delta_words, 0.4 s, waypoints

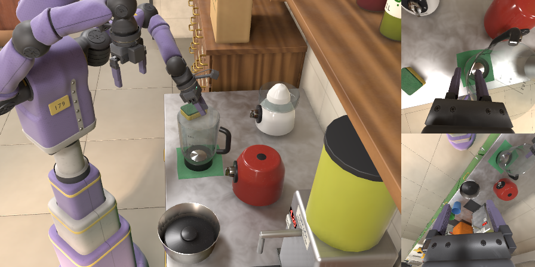R -167 561 850, 0 100 0, 65 0 76, 68. L 13 874 1117, 50 85 -16, -19 -7 -98, 26. Camera 1921, 0 66 75, 100 0 0

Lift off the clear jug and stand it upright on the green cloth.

R left 1 up 1 tipaway 0 L left 20 up 80 away 10 tipaway 0 open 41
